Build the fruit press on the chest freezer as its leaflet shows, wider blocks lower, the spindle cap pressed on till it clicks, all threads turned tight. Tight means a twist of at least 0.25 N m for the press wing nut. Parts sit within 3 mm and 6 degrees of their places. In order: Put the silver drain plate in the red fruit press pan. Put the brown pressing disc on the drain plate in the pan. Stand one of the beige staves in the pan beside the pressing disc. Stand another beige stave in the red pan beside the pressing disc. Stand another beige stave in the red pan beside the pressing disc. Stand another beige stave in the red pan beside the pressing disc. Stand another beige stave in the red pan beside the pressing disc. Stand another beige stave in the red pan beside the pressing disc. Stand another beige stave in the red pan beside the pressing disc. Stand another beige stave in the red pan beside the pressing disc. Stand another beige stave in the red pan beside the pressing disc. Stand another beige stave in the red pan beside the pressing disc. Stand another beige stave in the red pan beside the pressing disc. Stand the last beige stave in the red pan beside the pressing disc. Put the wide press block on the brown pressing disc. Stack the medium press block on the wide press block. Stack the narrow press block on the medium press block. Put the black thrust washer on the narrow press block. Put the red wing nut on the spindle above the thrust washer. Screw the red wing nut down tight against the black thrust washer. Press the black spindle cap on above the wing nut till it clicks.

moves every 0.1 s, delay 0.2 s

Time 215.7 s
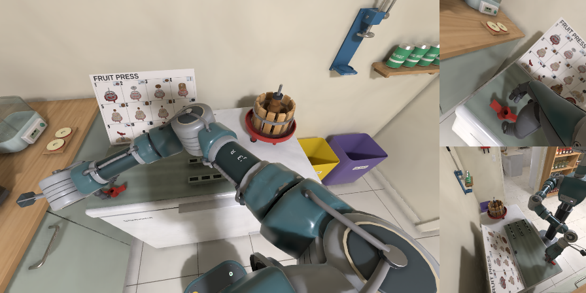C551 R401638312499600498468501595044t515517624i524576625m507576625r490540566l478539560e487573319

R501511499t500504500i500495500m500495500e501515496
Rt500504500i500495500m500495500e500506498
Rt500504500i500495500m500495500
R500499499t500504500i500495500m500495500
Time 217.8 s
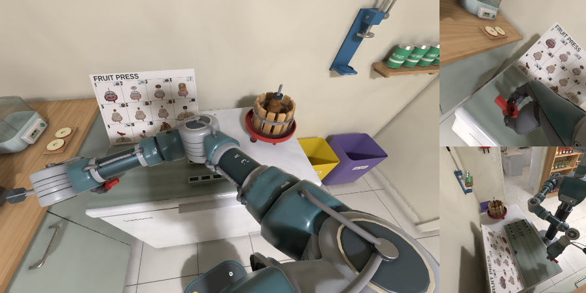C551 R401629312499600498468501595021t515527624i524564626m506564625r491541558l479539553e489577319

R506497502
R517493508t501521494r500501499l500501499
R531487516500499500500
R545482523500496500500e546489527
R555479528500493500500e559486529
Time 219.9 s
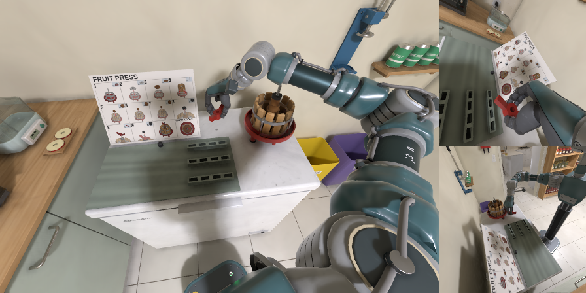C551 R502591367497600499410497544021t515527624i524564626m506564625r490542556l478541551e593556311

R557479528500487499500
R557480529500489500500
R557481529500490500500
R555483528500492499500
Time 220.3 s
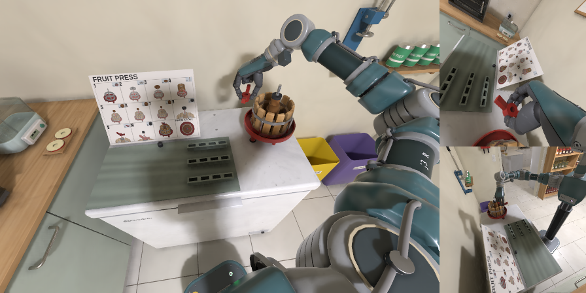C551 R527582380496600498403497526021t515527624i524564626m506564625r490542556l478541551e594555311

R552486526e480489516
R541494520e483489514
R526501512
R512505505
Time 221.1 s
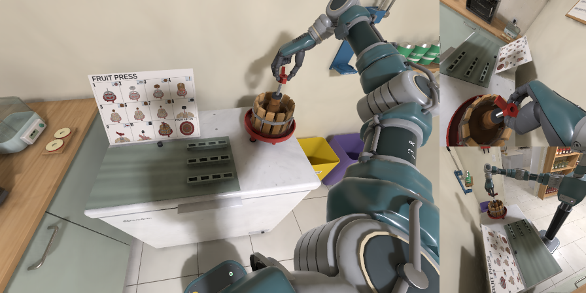C551 R556577396496600498402496517021t515527624i524563626m506564625r490542556l478541551e586551317

hold
hold
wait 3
R498498496
hold
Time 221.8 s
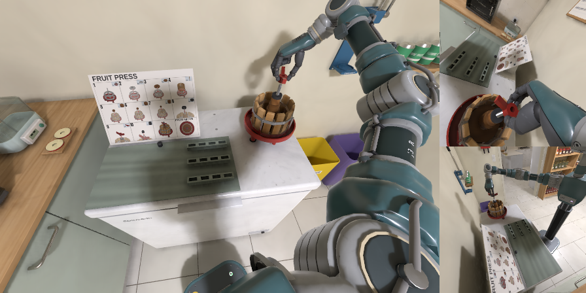C551 R556577396497600498402497517021t515527624i524563626m506564625r490542556l478541551e586551317

hold
hold
R499501498
R499503499i498488495m500491496r500501499l500501500
R500504499
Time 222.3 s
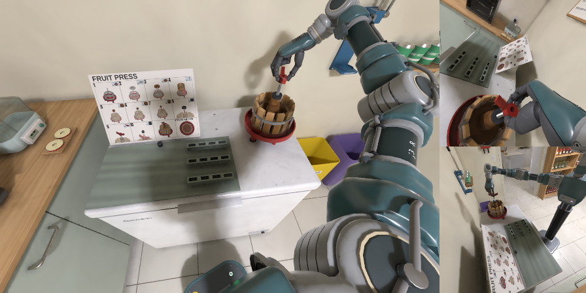C551 R555577395497600498402497517021t515527624i524563626m506564625r490542556l478541551e587551317

R500505498
R499506497
R499508497499500500500
R499513498
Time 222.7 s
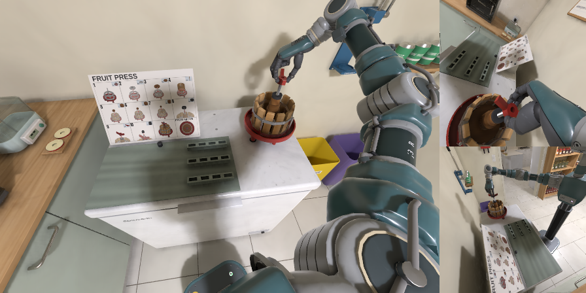C551 R555579395497600498402497517021t514527624i523563625m506564625r490543556l478542551e587552316

R499517498
R500516498
R500510498
R499504498
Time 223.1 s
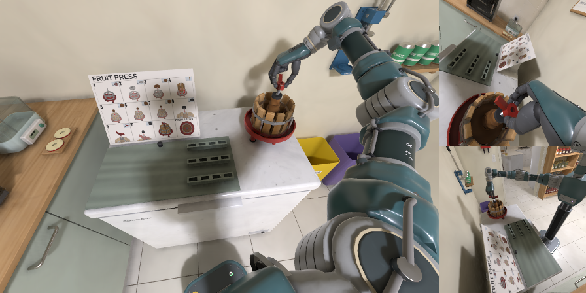C551 R555586395497600497402497517021t514527624i523563625m506564625r490543556l478542551e588554316

R499500498500502500500
R499499498500513500500
R499499498500526500500
R500499498500535500500
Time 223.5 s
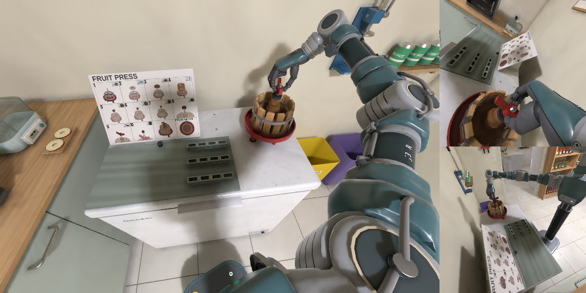C551 R555588395497600497402497521021t514527624i523563625m506564625r490543556l478542551e590555314

R500499498500539500500
R500499498501540500500t504521494i499489497
R500499499501539500500
R500499499500535501500
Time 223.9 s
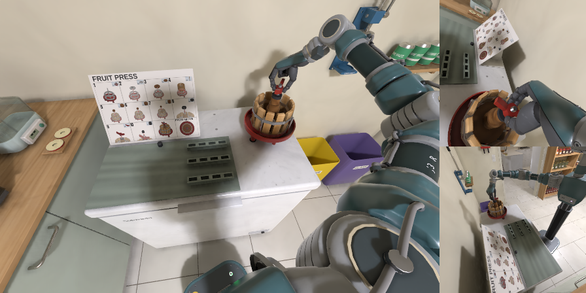C551 R555588395496600498425499567021t513527624i523563625m506564625r490543556l478542551e600555303

R499499498500529501500
R499499498501517501500
R499499499501506500500
R499499499500501500500t505521493i497489496
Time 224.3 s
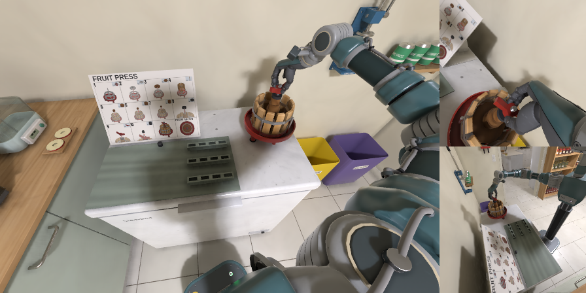C551 R555588396495600500464498593021t514527624i524563625m506564625r490543556l478542551e603554300

hold
Rt504516495i498492497m500492497
R500499498t501506499i500497499m500498499
R500498498t499500500i501500500m500501500
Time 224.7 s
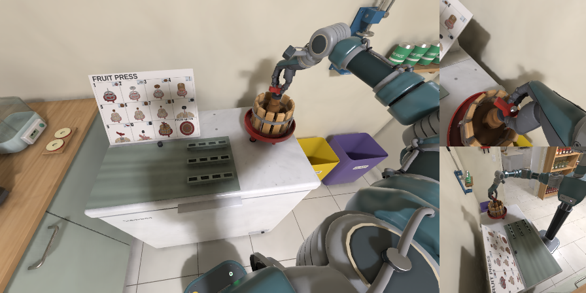C551 R555588396495600500466498594021t514527624i523563625m506564625r490543556l478542551e603554300

Rt499499500i501501500m500502500
Rt500499500i500502500m500502500
Rt500498500i500502500m500502500
R499499498499500500500t500495500i500507500m500505500r500499501l500499501
R499496499495500498500t501490500i500511500m500510500r500499502l500500503
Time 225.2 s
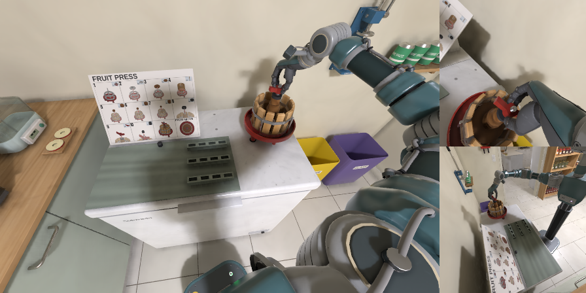C551 R555588396495600500466498594026t514525624i525566625m506567625r490543556l478542551e603554300

R498493500491500496500t501486500i499515500m500515500r500499505l500499504
R498492501490499495500t501484500i499517500m500517500r500499504l501497504
R498492500489499494500t500489500r500499506l501498505
R499493499489500494500r500499505
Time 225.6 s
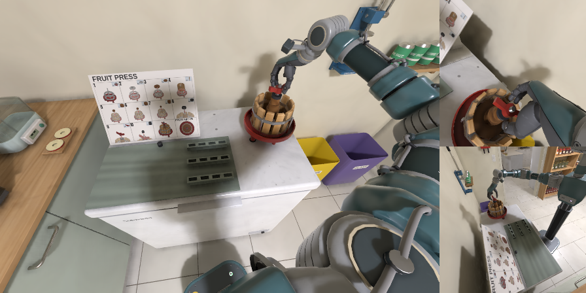C551 R555586396500599490465510593056t515511625i524582626m507582625r490541560l478540555e599554305

R499493499489500495500r500499505
R499493500489500495500r500500502l500500502
R499493500490500495500r500500501e480488517
R499495499494500497500
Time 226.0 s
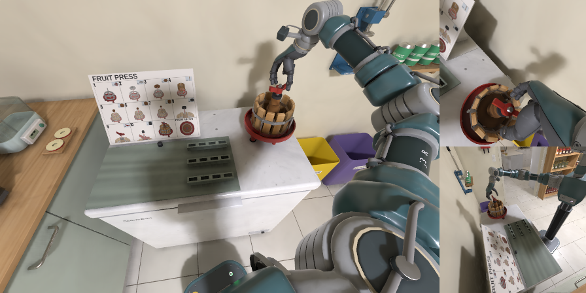C551 R555583395507596473466528590068t514505625i524588625m507588625r490540566l478539559e591553314

R499497498498500499500
R500500497
hold
hold
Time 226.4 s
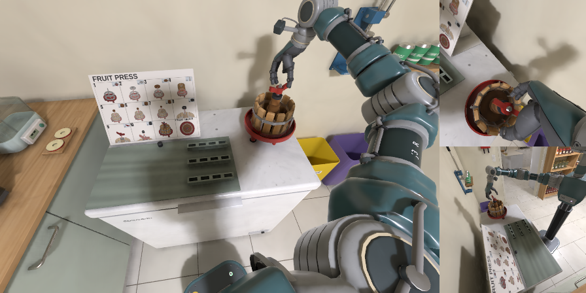C551 R555582395510594468467534588068t514505625i524588625m507588625r490540566l478539560e588551316

hold
R521499499500498500500
R541499496500497500500
R540499481500497500500
R523499465501496500500
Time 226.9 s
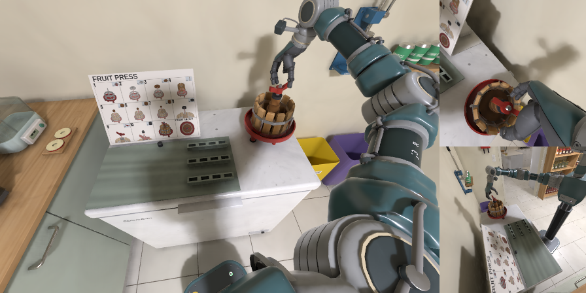C551 R562582395511594468465534587068t514505625i524588625m507588625r490540566l478539560e591551314

R496499456500496499500
R473500458500497500500
R455500475500496500500i500497500
R450500494499496500500i501497500
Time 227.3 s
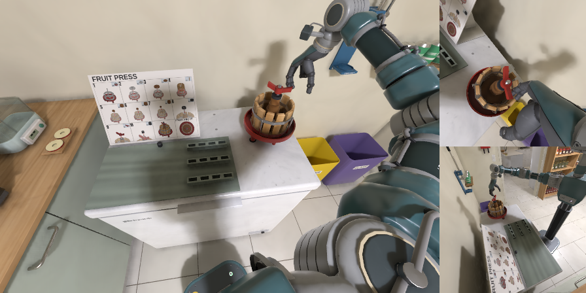C551 R567582382513594469461533586069t514505625i523590625m506588625r490540566l478539560e601553302

R458500517499496500500i501499500
R475501533499496500500e471496530
R501501542499496500500i500501500e471495527
R525500540500497501500m500502500e477496520
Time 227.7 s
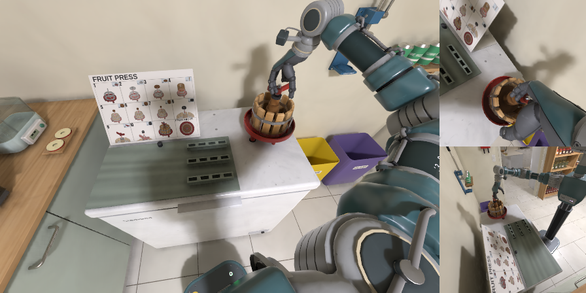C551 R550583383515594470457534584067t514505625i524587625m506587625r490540566l478539560e593552312

R544500525501497500500m500502500e490498509
R551499507501497500500
R543499484501497500500m499501500
R527499467501497500500m499499500
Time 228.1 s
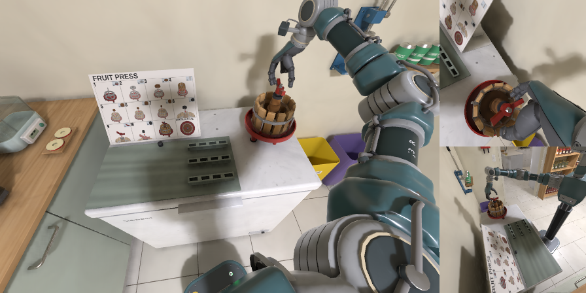C551 R561583397516594470452534581068t514505625i524588625m507589625r490540566l478539560e589551315

R503499456501496499500
R480499456500496499500
R460500468499496500500i500497500m500499500
R450500486499496500500
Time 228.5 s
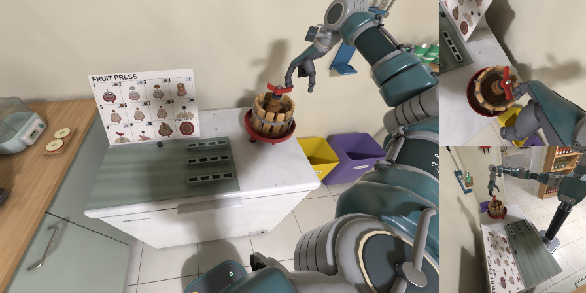C551 R569583384518594472448533579069t514505625i523590625m506589625r490540566l478539560e600553303

R456501511500497500500
R470501529500497500500e472496529
R494501541499496501500i500501500m501502500
R517499544500496501500m501502500
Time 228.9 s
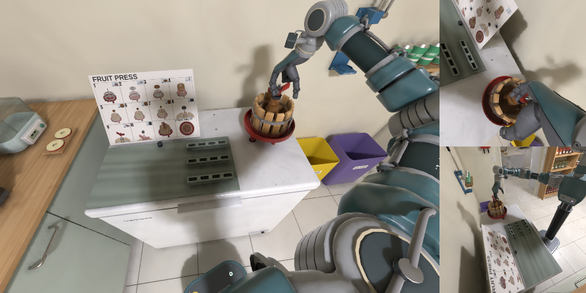C551 R552583382519594473445533576067t514505625i523587625m506586625r490540566l478539560e594552311

R538500532500497500500m500502500
R549499514501497500500
R545499491501496500500
R533499471501496499500
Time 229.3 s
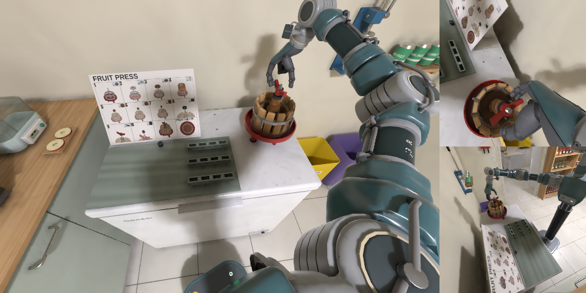C551 R561584398520594472440534572068t514505625i523588625m507589625r490540566l478539560e586551317

R510499457501497499500m500499500
R487499453500497500500m500499500
R465500462500496500500i501497501
R453500479499496500500
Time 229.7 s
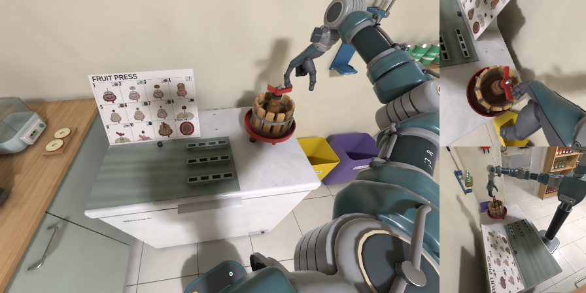C551 R571584386521594475437533570069t514505625i523590625m506589625r490540566l478539560e599553305

R454501504499496500500e484498517
R465501525499496500500e473497528
R487501540500497500500i500501500e467496533
R510500546500497500500m500502500e466496529
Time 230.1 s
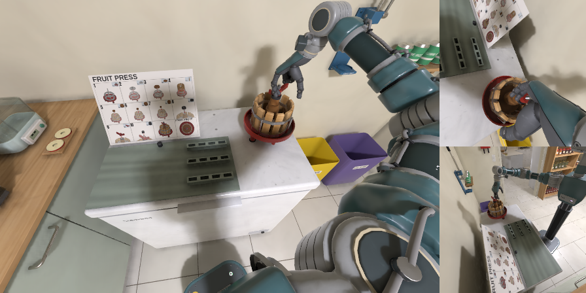C551 R554585382523594476433533566067t514505625i524587626m506587625r490540566l478539560e594553311

R532499537500497500500
R545499522501496500500
R546500498501496500500
R536499476501497500500
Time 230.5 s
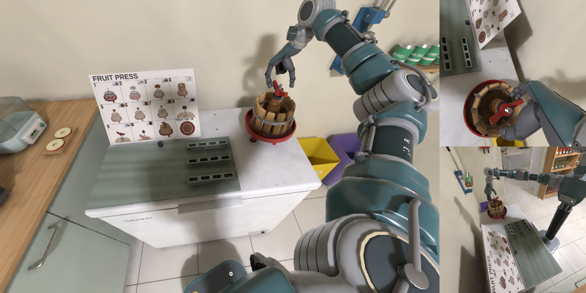C551 R560585399524594476429534562069t514505625i524588626m507589625r490540566l478539560e584550319

R516499459501497499500
R495499451500496499500i499497500
R472500457500496500500i500497499m500499500
R457500472500496500500i500497499
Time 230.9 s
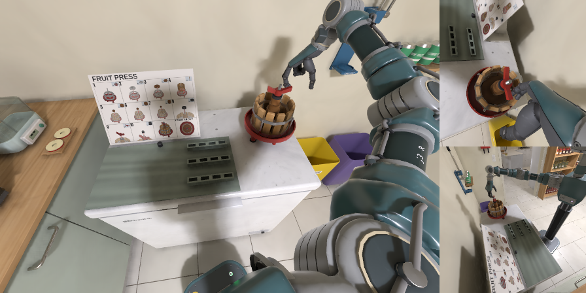C551 R572585389525594479426533559070t514505625i524590626m506589625r490540566l478539560e597553307

R454501497499497500500
R461501519499497501500i501501500e475497526
R482501537499496501500m501503500e468496531
R503500543500496500500e465494531
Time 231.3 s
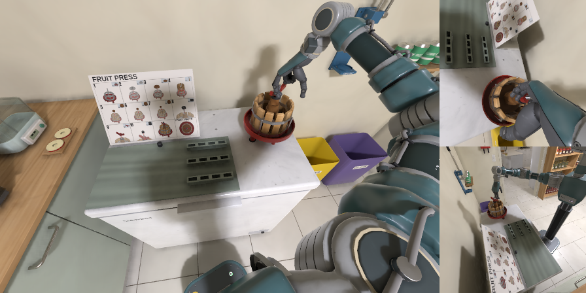C551 R556585382527594480424533555066t515505625i523587625m506586625r490540566l478539560e594553311

R508500527
R504498508
hold
hold
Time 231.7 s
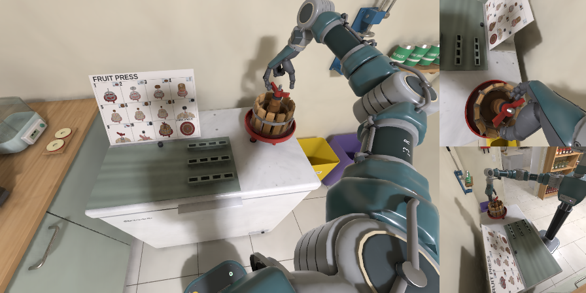C551 R555586395527594480421533551068t514505625i524588625m507589625r490540566l478539560e585551318

R500499498m499499500
Rm499498500
hold
R501500499m499498500
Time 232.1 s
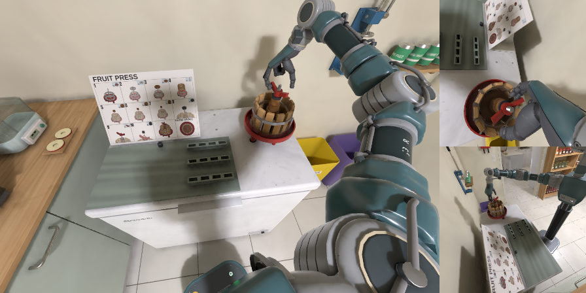C551 R555586395527594481421533552069t514505625i524588625m507590625r490540566l478539560e585551318

Rm499498500
Rm499497500
hold
hold
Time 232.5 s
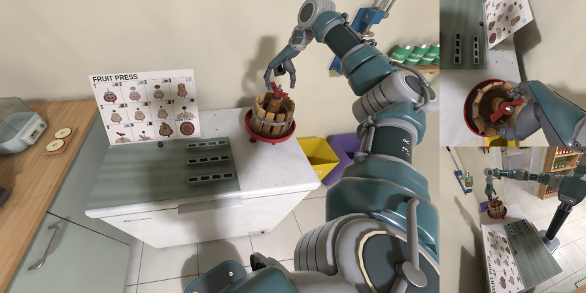C551 R556586396527594481421533552068t515505625i524588625m506589625r490540566l478539560e585552318

R500501497503498506500t500504500i500495500m500499500
R501503496507497511500m501500500
R501505495509497514500t500504500
R500504495509497514500t500504500m500501500
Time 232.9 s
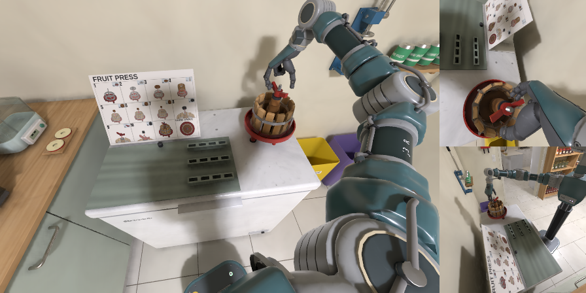C551 R556586395522596484418527551065t515507625i524585625m506588625r490540566l478539560e589553315

R499504496508497513500t501504500i499497500m500496500l501500499
R498504496507499512500t500501500i500499500m500498500l501500500
R498502497505510507500t500501500m500495500
R499500498502523503500t500505500i500498501m500498500
